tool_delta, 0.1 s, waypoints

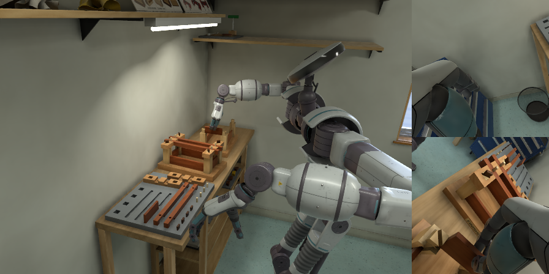R 73 719 1999, -21 94 27, -24 22 -94, 6, tips 21 44 152, 29 70 154, 7 70 154. L 52 654 810, 0 100 0, 100 0 2, 119, tips 22 14 152, 30 -130 154, 6 -130 154. Base. Camera 920, 1 37 93, 100 -2 0

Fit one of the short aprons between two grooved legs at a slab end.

R501495503485499505494t502527489i500482492m500490495 L500500500 B500500500
